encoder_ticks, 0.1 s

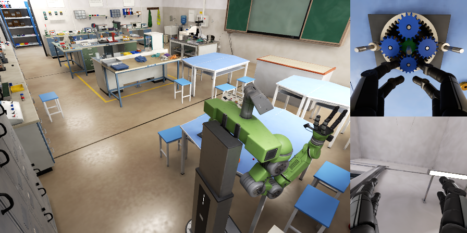R joints 5 -32 80 97 -4 47 -9, 325 -239 763, -9 -8 99, -99 -8 -9, 126, tips 18 -74 147, 18 74 147, -18 74 147, -18 -74 147. L joints 64 34 23 40 140 120 1, 328 701 61, 0 -1 -100, -27 96 -1, 37, tips 18 26 147, 18 -27 146, -18 -17 144, -18 17 144. Torso joints 689. Base. Camera -676 -690 1233, 33 79 -51, 92 -39 0
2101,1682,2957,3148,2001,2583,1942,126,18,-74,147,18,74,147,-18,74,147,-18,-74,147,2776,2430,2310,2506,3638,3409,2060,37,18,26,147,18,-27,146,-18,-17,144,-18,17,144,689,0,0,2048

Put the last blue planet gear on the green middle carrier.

2101,1682,2957,3148,2001,2583,1942,126,18,-74,147,18,74,147,-18,74,147,-18,-74,147,2777,2429,2309,2506,3638,3408,2060,22,18,22,146,18,-22,145,-18,-17,144,-18,16,144,689,0,0,2048
